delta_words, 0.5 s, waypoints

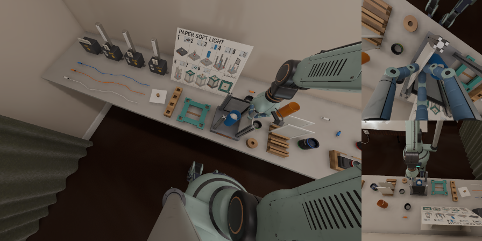R 338 519 229, 5 100 -4, -94 6 35, 9, tips 0 -15 147, 9 7 146, -9 6 146. Base. Camera 702, 0 93 36, 100 0 0

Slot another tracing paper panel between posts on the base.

R up 14 open 25t500490499i512505501m488506500 B500500500
